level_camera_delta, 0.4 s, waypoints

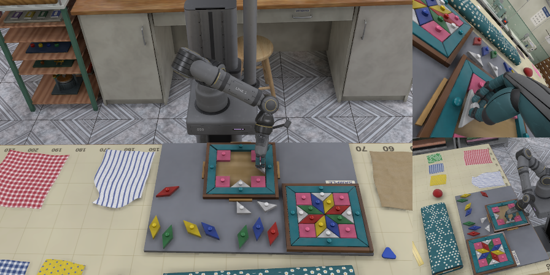R 118 1215 1068, 0 100 0, -35 0 -94, 8, tips 13 29 105, 20 49 105, 5 49 105. Base. Camera 1270, -5 71 70, 100 7 0

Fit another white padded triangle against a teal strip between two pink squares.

R502514500500498500492t501504499i500499499m500498499 B500500500
